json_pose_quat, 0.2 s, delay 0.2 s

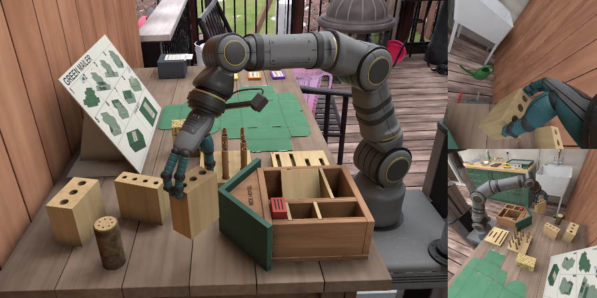R 485 258 1024, 1 1 -100, 64 77 2, 69, tips 13 -1 105, 18 80 106, 4 81 105. Base. Camera 429 824 1400, 1 -87 -49, -100 1 -3
{"arm": {"position": [0.485, 0.258, 1.024], "rotation": [0.005, 0.341, 0.940, 0.007], "gripper": 0.069, "thumb": [0.013, -0.001, 0.105], "index": [0.018, 0.080, 0.106], "middle": [0.004, 0.081, 0.105]}, "base": [0.000, 0.000, 0.000]}

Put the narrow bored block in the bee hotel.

{"arm": {"position": [0.449, 0.272, 1.045], "rotation": [0.005, 0.493, 0.870, 0.007], "gripper": 0.054, "thumb": [0.013, 0.019, 0.106], "index": [0.017, 0.067, 0.107], "middle": [0.004, 0.073, 0.105]}}
